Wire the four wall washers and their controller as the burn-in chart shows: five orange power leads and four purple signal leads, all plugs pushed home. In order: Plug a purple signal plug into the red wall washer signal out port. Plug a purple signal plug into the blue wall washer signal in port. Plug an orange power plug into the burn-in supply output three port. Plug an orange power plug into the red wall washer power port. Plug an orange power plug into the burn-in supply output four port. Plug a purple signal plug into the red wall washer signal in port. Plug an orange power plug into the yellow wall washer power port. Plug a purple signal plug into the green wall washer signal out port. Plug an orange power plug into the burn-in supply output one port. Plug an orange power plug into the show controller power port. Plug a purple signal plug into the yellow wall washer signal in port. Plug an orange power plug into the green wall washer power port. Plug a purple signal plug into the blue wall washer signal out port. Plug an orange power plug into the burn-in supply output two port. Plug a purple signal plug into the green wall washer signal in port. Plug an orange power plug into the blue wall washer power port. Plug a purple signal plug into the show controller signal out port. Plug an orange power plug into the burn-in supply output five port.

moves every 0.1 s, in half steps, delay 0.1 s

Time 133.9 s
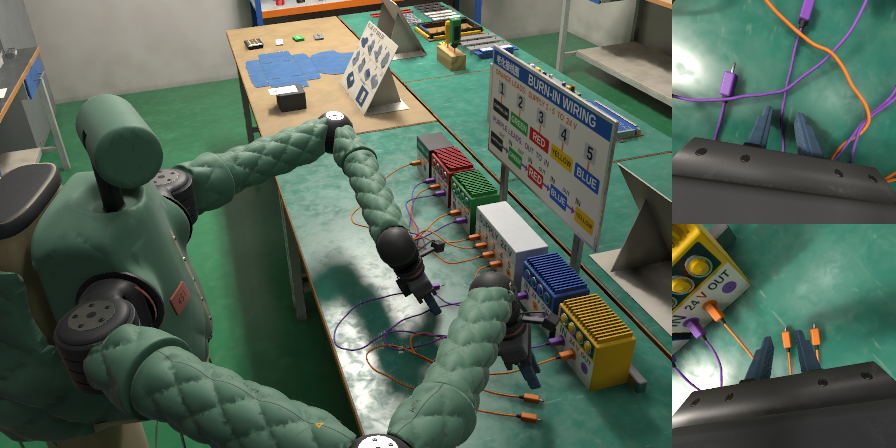C531 R583738485541591490476500403031e498671381 L544753562541591509522500402025e485682675

hold
hold
L496496499
L484490496499500502500
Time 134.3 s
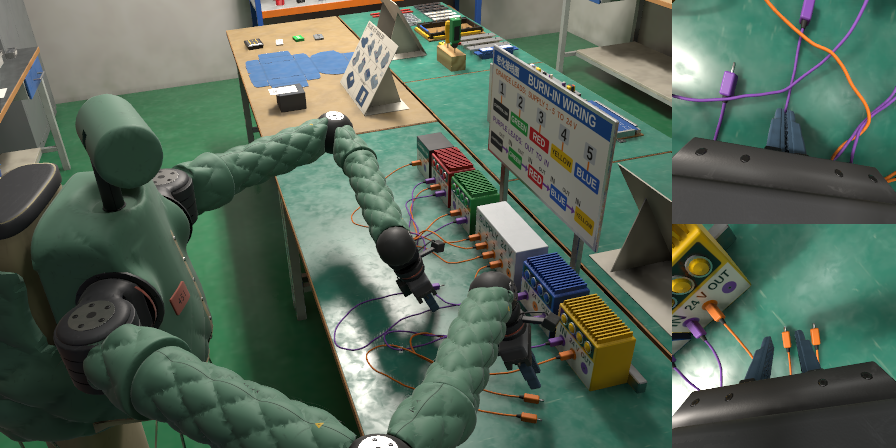C531 R583738485541591490476500403031e498671381 L544752562541591509522500402002e485682675

L471484493499500504500
L451480487498500509500
L436480483499500511500e505496495
L427486479497500513500e506498492
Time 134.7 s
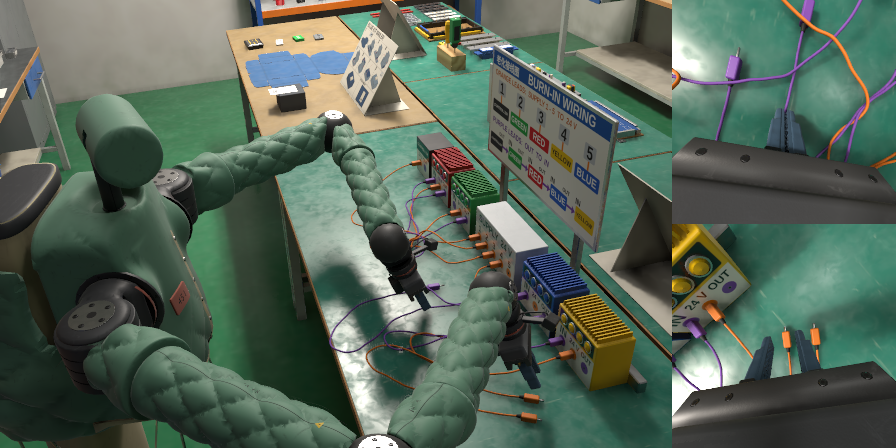C531 R583738485541591490476500403031e498671381 L535749559537593508522500402002e484681676

L422492478497500513500e508500490
L420504479497500513500e508508490
L425508480497500513500
L434514482497500511500
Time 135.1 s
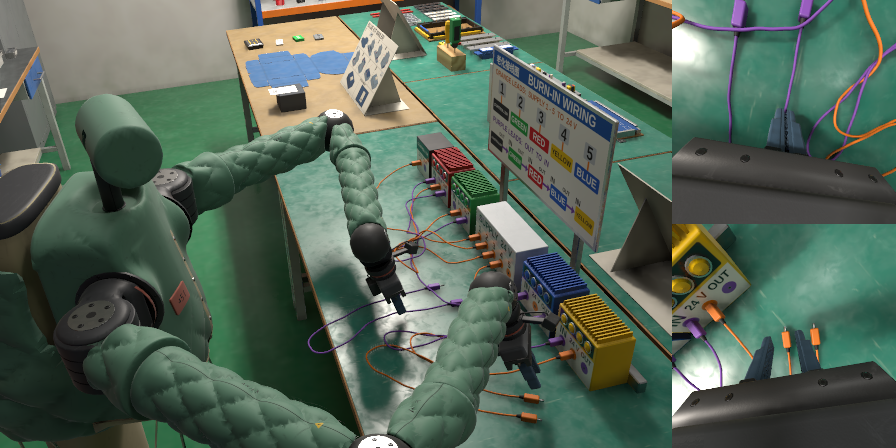C531 R583738485541591490476500403031e498671381 L519750555528596506522500402002e485681675

L447512484498500509500
L467508490500500506500
L480502495501500504529
hold
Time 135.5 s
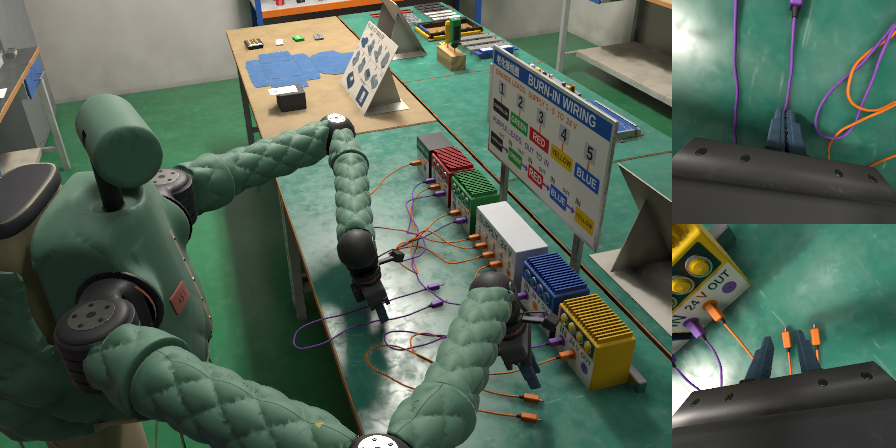C531 R583738485541591490476500403031e498671381 L512752553524597505522500402002e486684674

hold
hold
L498494500
L502478501500502500500
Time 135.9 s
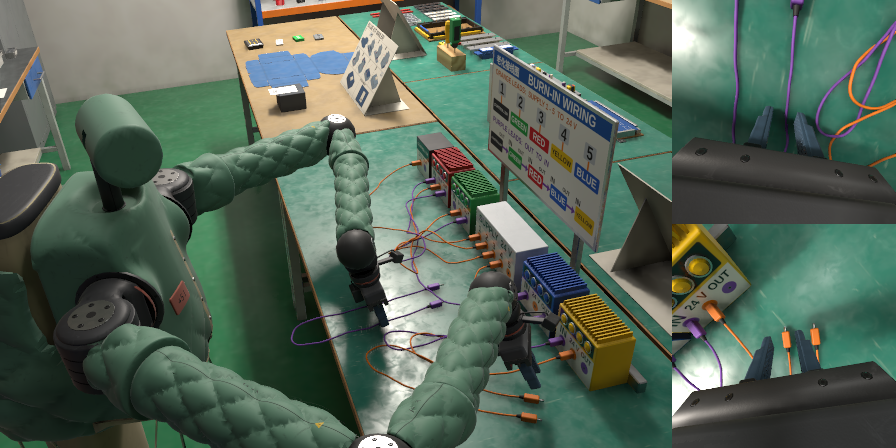C531 R583738485541591490476500403031e498671381 L511752553524597505522500402031e486684674

L507460504500506498500
L519454510499518496500
L529462516500530494500e479474522
L536472522500538494500
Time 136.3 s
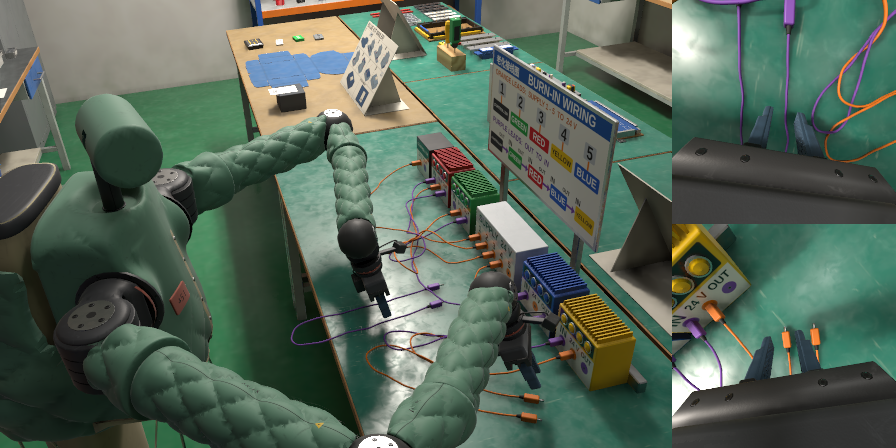C531 R583738485541591490476500403031e498671381 L515744555526596502510500400031e483679677

L541480523500538492500
L543488524500538492500
L543490524500538492500
L543494524498540492500
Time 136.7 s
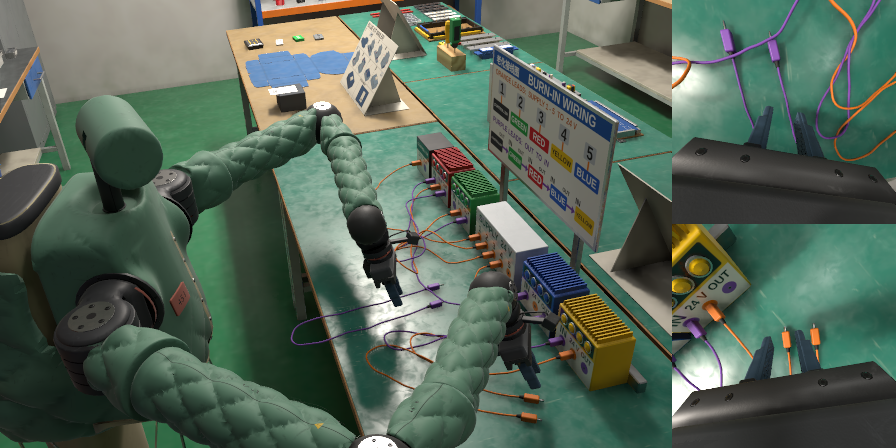C531 R583738485541591490476500403031e498672381 L523742559530595496486500401031e478677682

L543494524498538492500e468502529
L543496524498538492500e471500524
L543494522498538492500e476502518
L543496522496538493500e476506518
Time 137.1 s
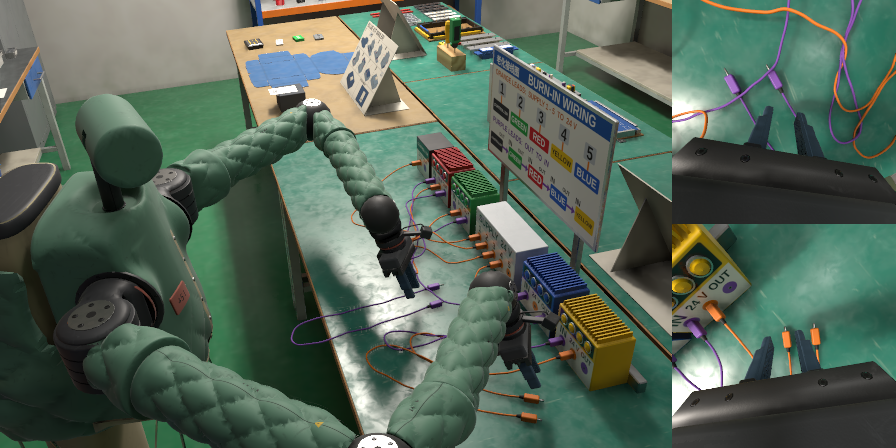C531 R583738485541591490476500403031e498671381 L533741565533593484457500410031e468677690

L543496522496538493500e479506516
L538496521497536495500e484504512
L536496520497532495500e488504509
L529496516497526495500
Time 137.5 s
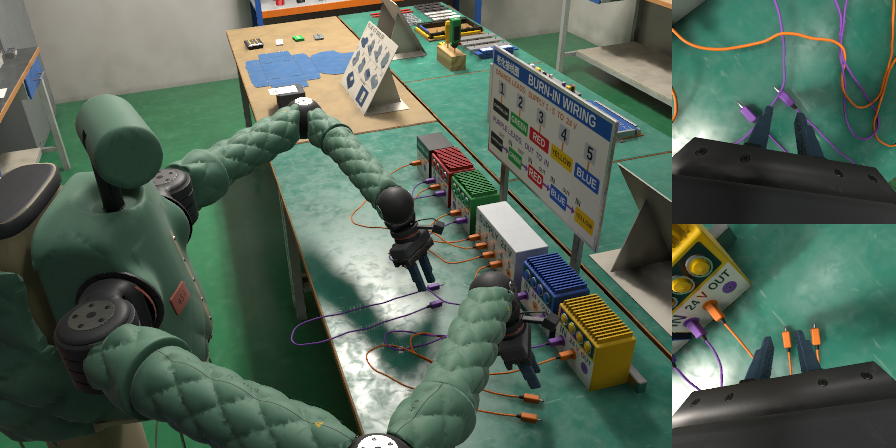C531 R583738485541591490476500403031e498671381 L542741570531591474435500424031e463677693

L519496512497518497500
L510496506498510499500
hold
hold
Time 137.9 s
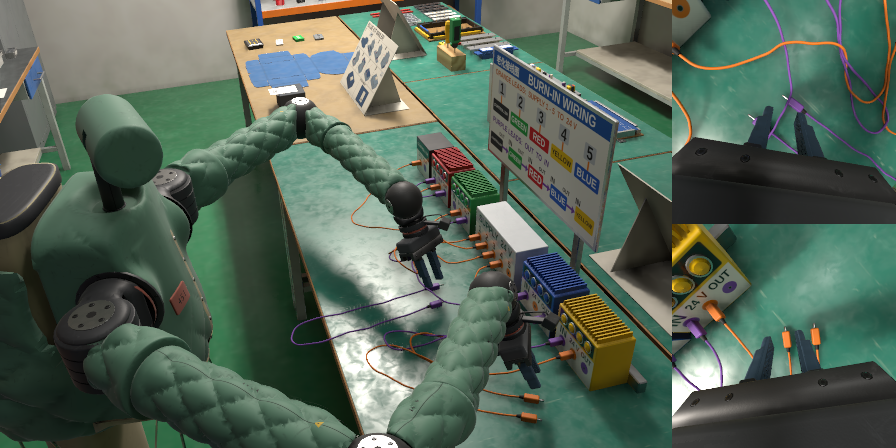C531 R583738485541591490476500403031e498671381 L545741572530590469429500430031e461678695

hold
L500518500502504500494
L502536501502508500500
L505546503500508500500
L505540503500508500500
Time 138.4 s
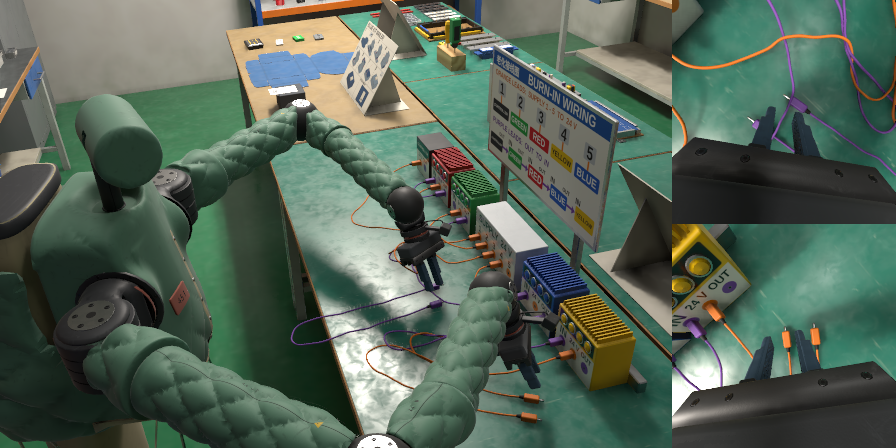C531 R583738485541591490476500403031e498671381 L546747572528591469426500433025e462680694

L500526500
L500512498
L500500498
L500498500500502500500
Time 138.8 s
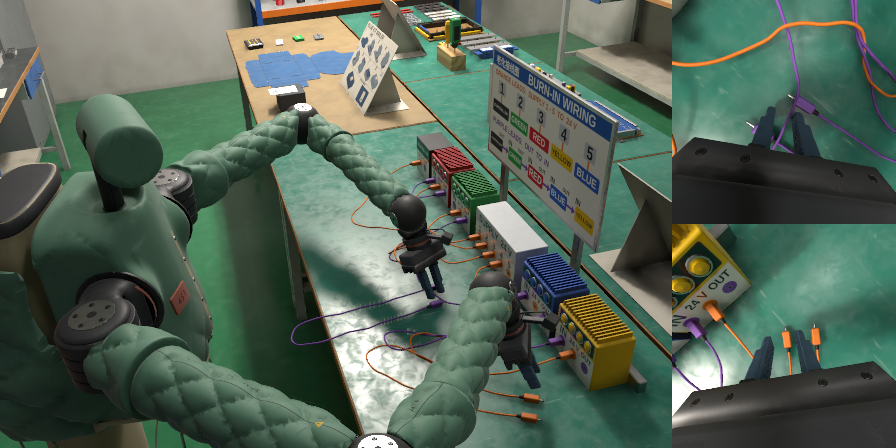C531 R583738485541591490476500403031e498671381 L546752572528591468424500435025e462682694

L498498500500502500475
hold
hold
hold
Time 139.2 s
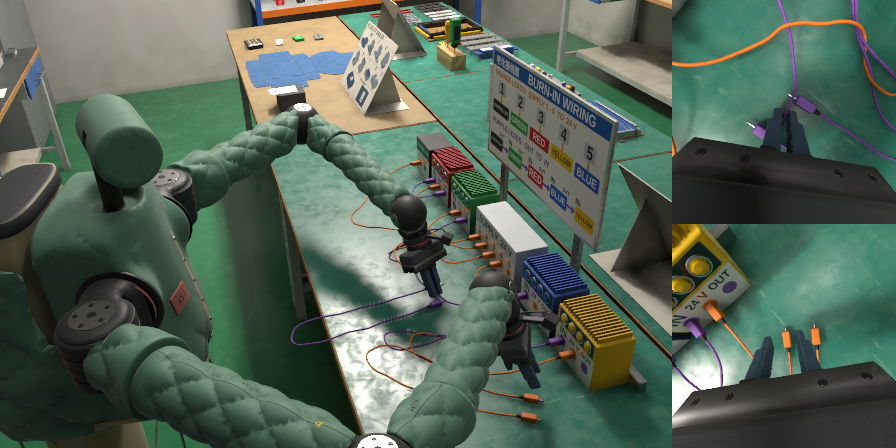C531 R583738485541591490476500403031e498671381 L546752573527591468424500435003e462682694

L497492497
L500476498
Re506506507 L504462501500498500500e509484496
L519462512500496500500
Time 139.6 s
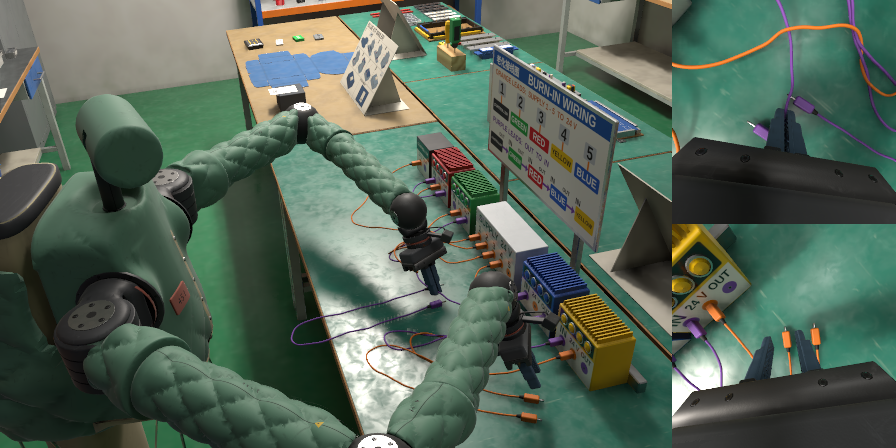C531 R583738485541591490476500403031e498671381 L547748573527591468424500435003e462681694

L539474523500494500500
L555494532500494500500
L561508536500492500500
L551522531
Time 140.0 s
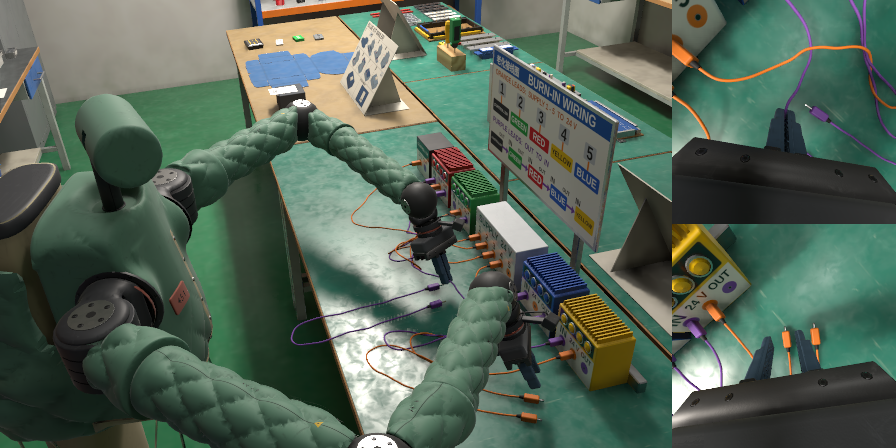C531 R583738485541591490476500403031e498671381 L557746579528591469427499432003e463680694

L534526520501494498500
L516522508
L507512502501498498528
L500504500500500500500e511500493
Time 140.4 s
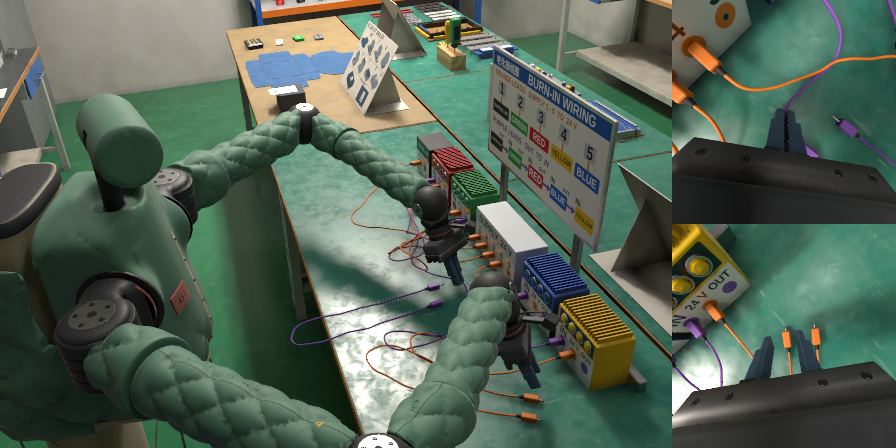C531 R583738485541591490476500403031e498671381 L562751582530591470429500430005e464682693

hold
hold
L498494499
L495476497500498500500
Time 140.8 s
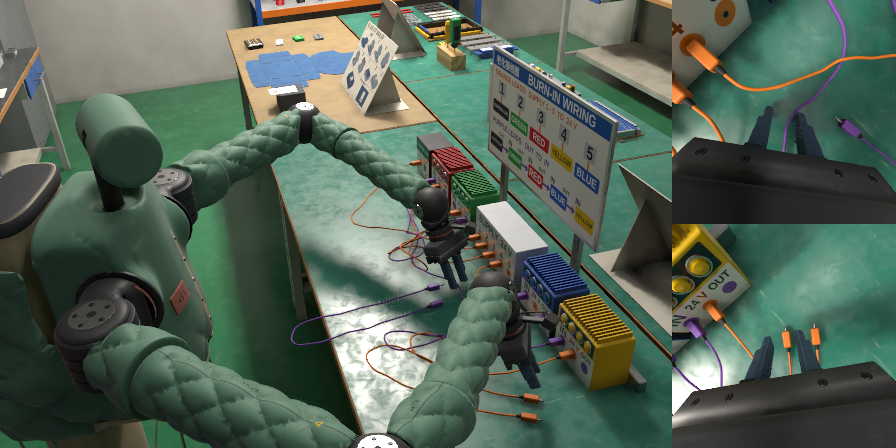C531 R583738485541591490476500403031e498671381 L562752582529591470429500430031e464681693

L491460498500494500500
L489458497500482500500
L487470499500470500500
L485478498500462500500
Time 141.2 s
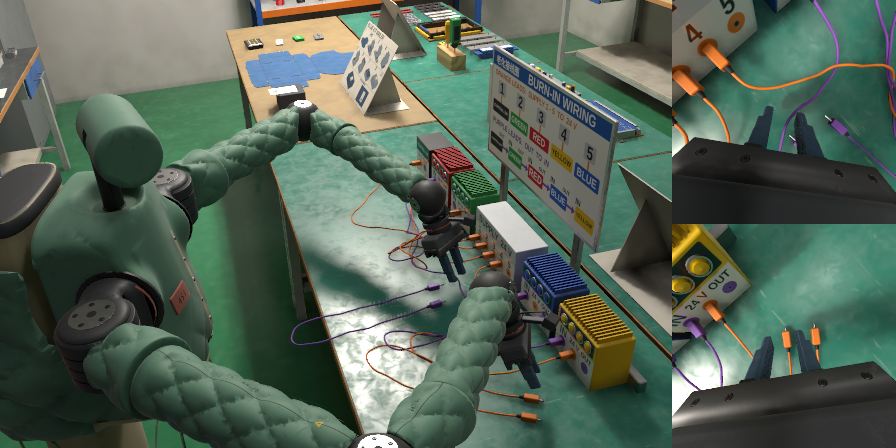C531 R582738485541591490476500403031e498671381 L560745582533591473437500422031e463679694

L485480498502460500500
L483482498502462500500e515490492
L481484499500462500500
L479486497500462500500
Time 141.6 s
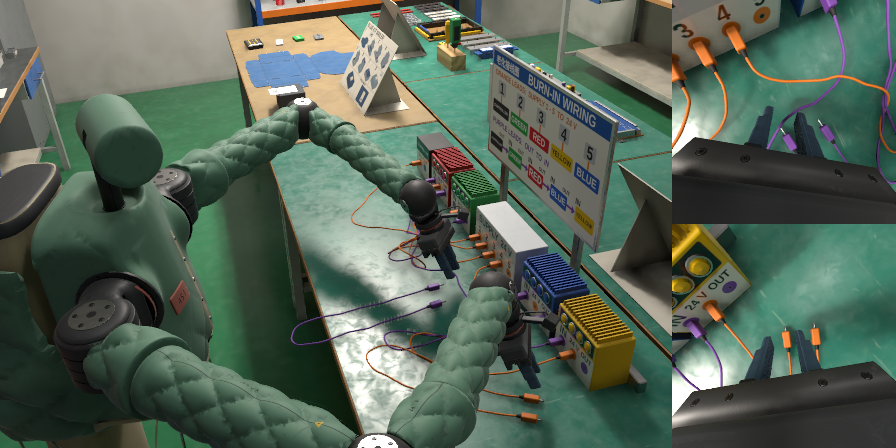C531 R583738485541591490476500403031e498671381 L557742582539591483461500408031e463677693

L479488497500462500500
L479488497500462500500
L477488498500462500500
L477488498502462500500
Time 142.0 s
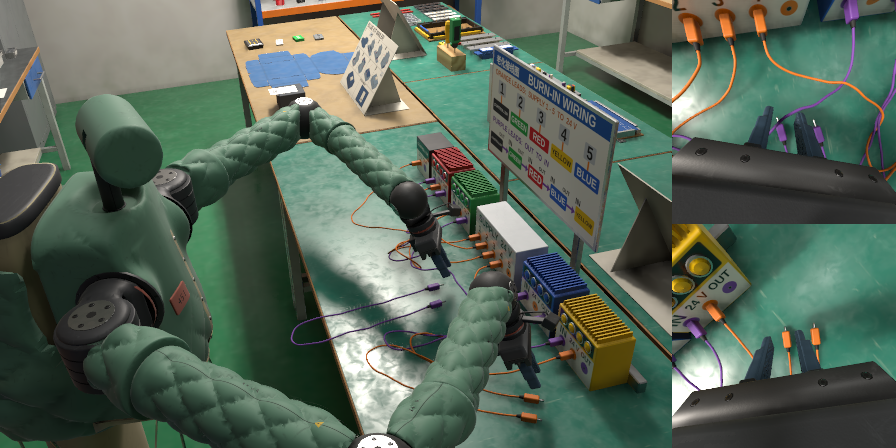C531 R583738485541591490476500403031e498671381 L553740582542591494488499401031e465677692

L477490498502462500500e526498481
L479492497500464500500e524496482
L481492497500468500500
L483494498500474500500
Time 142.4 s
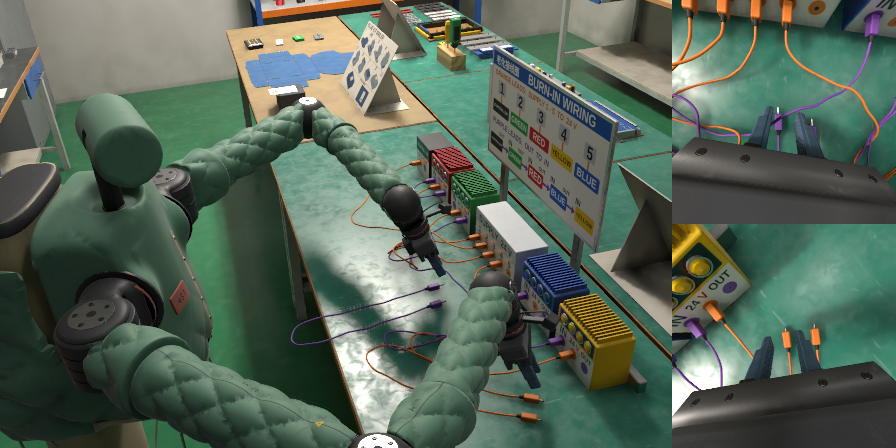C531 R583739485541591490476500403031e498672381 L549739581542591505513500401031e468676690

L487494499500482500500
L491496498500490500500
hold
hold
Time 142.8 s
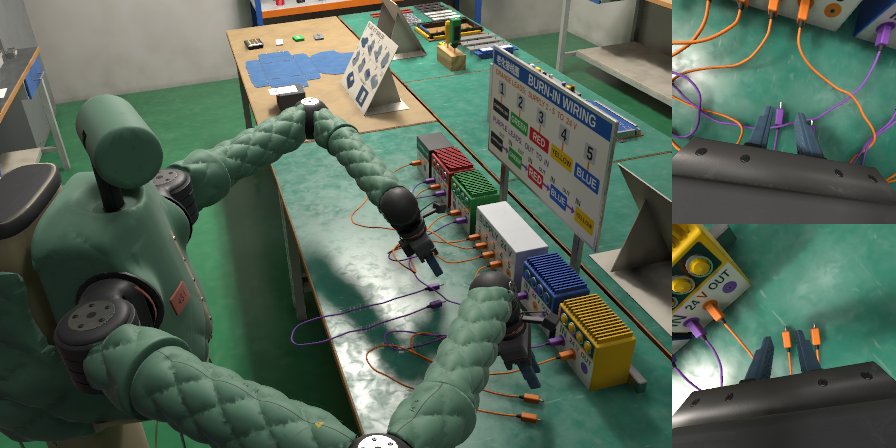C531 R583738485541591490476500403031e498671381 L547739581541591509522499402031e469676689

hold
R498504499 L489508497502498500496
R498510499500502500500 L478518493
R496516499 L471526491500496500500
R496520499502504500500 L469526491
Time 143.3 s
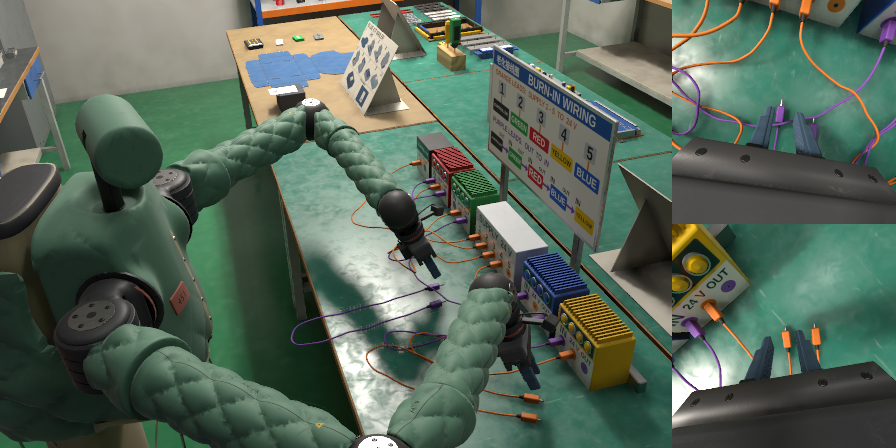C531 R583740485541591489475500403031e498673381 L545741581541591510523500403027e469678689

R496522499 L471526491500496500500
R496524499500504500500 L468526489500496502500
R496524499 L471524491500496500500e510508491
R498524499e512514514 L476524494500496500500e509508494
